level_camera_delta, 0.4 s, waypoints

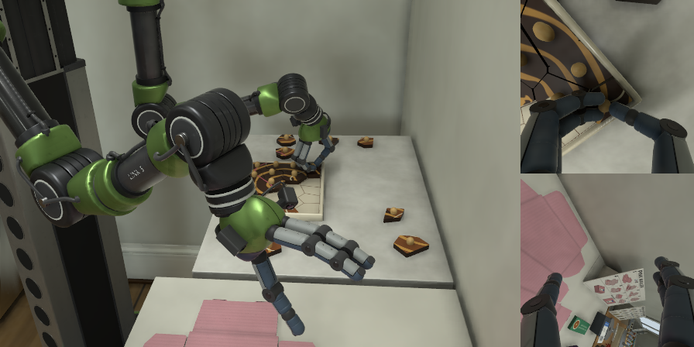R 53 420 483, 69 53 -49, 44 -85 -30, 126, tips 0 -75 146, 12 74 147, -12 74 147. L 112 670 1273, -2 100 0, 82 2 58, 5, tips 0 11 128, 12 -12 130, -12 -11 130. Base. Camera 687, -2 47 88, 100 4 0

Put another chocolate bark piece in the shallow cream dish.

R500500500i500500500m500500500 L500499500500500500501t500501500i500500500m500500500 B500500500
